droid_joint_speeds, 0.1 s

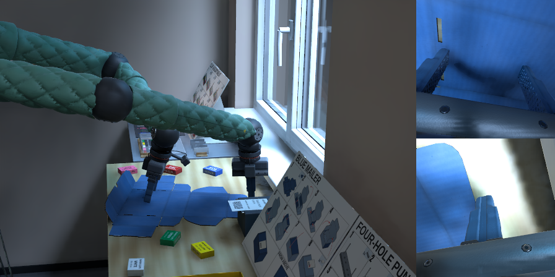R joints 81 6 -109 47 94 -67 -42, 1002 14 31, 6 0 -100, 99 -11 6, 0. L joints 71 33 -95 99 84 -84 60, 680 79 17, -25 3 -97, -11 -99 0, 90. Torso joints 721. Base. Camera 834 -1845 798, 2 95 -30, 100 -2 0

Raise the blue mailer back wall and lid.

[-0.10, -0.03, 0.01, -0.07, -0.05, 0.05, -0.02, 1.00, 0.00, 0.00, 0.00, 0.00, 0.00, 0.00, 0.00, 0.18, 0.000, 0.000, 0.000, 0.00]
